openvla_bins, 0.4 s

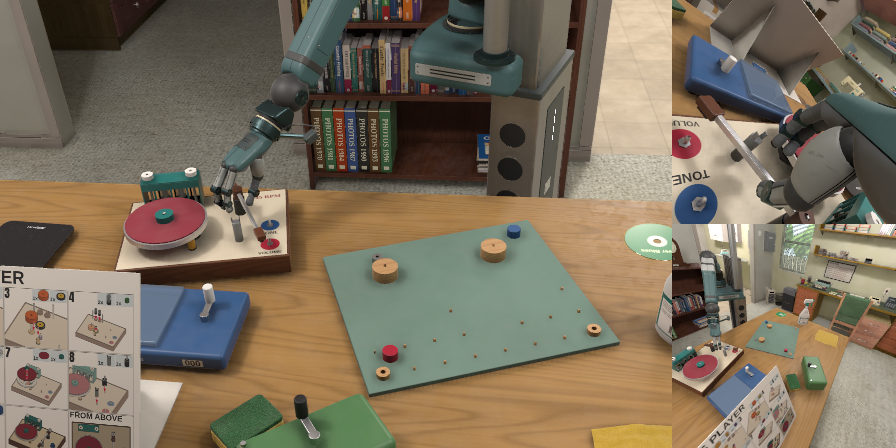R -191 -43 1519, -14 91 39, -71 18 -68, 40, tips 15 19 124, 24 74 125, 6 75 125. Base. Camera 924, -6 -82 -57

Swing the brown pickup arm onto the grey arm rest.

125 122 122 128 128 128 101 128 130 128 128 126 128 128 126 128 128 128 128
